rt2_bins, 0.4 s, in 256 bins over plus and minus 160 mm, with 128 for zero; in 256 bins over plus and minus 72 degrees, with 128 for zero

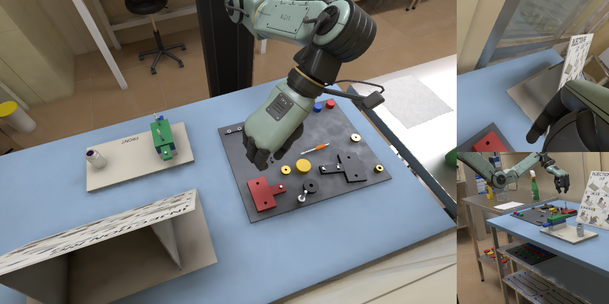R 672 263 156, -1 -1 -100, 73 -69 0, 10, tips 20 33 148, 21 73 149, 8 52 88, -14 49 78. Base. Camera 936 246 600, -51 -14 -85, -20 98 -4

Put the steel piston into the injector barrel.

0 139 187 113 128 128 135 242 127 129 128 128 129 129 128 128 129 128 128 129 128 128 128
